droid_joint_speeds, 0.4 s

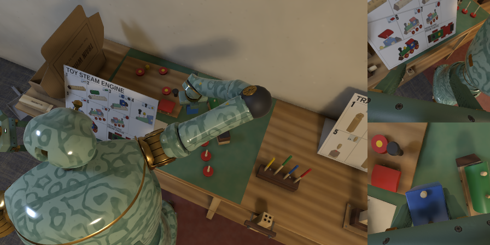R joints 35 118 -51 135 -112 52 35, 328 -458 93, 21 -4 -98, -27 -96 -1, 50. L joints 78 70 -57 134 -86 76 -56, 369 143 218, -5 -71 -70, -100 7 0, 84. Torso joints 241. Base. Camera -233 -185 1131, 42 -18 -89, -40 -91 -1

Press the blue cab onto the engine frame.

[0.30, 0.48, -1.03, 0.19, -0.11, -0.80, -0.16, 0.64, 0.00, 0.00, 0.00, 0.00, 0.00, 0.00, 0.00, 0.24, 0.001, 0.000, 0.000, 0.000]
